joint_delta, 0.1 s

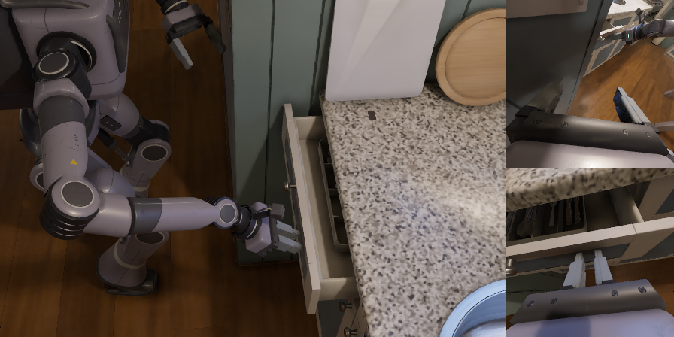R joints 96 85 -125 103 -143 20 58, 495 -483 829, 76 0 -65, 0 -100 0, 21. L joints 45 33 -66 143 28 -68 -133, 324 -18 947, 46 -73 -51, -79 -60 14, 94. Torso joints 333. Camera 348 -1100 1935, 5 59 -80, 100 -8 1

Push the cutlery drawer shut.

R439412555404487471547501 L499500501499501501499500
